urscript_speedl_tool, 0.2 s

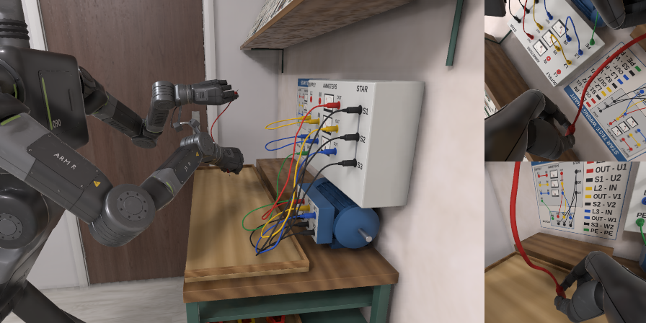R -49 299 960, -8 74 67, 93 -18 32, 2, tips 16 34 124, 16 57 126, 6 45 63, -10 43 56, -22 42 51. L -32 63 1009, 69 -4 73, -73 0 69, 1, tips 13 -34 125, 17 -57 126, 7 -44 66, -10 -42 59, -21 -40 53. Base. Camera 418, 0 28 96, 100 1 0

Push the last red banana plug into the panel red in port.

speedl(in_tool([-0.018, -0.014, -0.131, -0.54, -0.40, -0.28]), a=5) # right
rq_move(255) # right
set_thumb([0.000, 0.000, 0.000]) # right
set_index([0.000, 0.000, 0.000]) # right
set_middle([0.000, 0.000, 0.000]) # right
set_ring([0.000, 0.000, 0.000]) # right
set_little([0.000, 0.000, 0.000]) # right
speedl(in_tool([0.002, -0.004, -0.010, 0.09, 0.07, 0.00]), a=5) # left
rq_move(255) # left
set_thumb([0.000, 0.000, 0.000]) # left
set_index([0.000, 0.000, 0.000]) # left
set_middle([0.000, 0.000, 0.008]) # left
set_ring([0.000, 0.000, 0.006]) # left
set_little([0.000, 0.000, 0.000]) # left
set_base([0.000, 0.000, 0.00])
